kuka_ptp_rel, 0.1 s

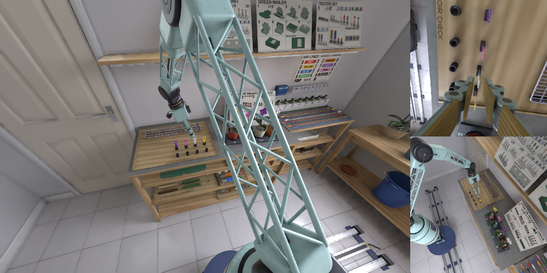R joints -15 41 99 -23 47 121, 806 103 138, 0 -29 -96, 100 0 0, 21. Torso joints 155. Camera 63 190 744, 74 -18 -65, -24 -97 0

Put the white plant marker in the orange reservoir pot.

PTP_REL {A1 0.06, A2 0.51, A3 0.42, A4 -0.41, A5 -0.93, A6 0.51}
GRIP(10.9)
